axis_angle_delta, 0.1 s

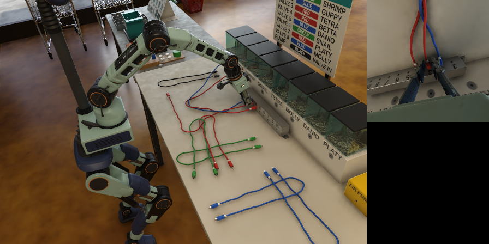R 676 -94 36, 37 0 -93, 0 100 0, 22. Base. Camera 72 -1158 929, 19 75 -63, 94 -33 -10

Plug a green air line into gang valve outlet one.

position: -0.1 -0.1 0.2; rotation: 0.50 0.77 -0.39 0.1; gripper: 2.8
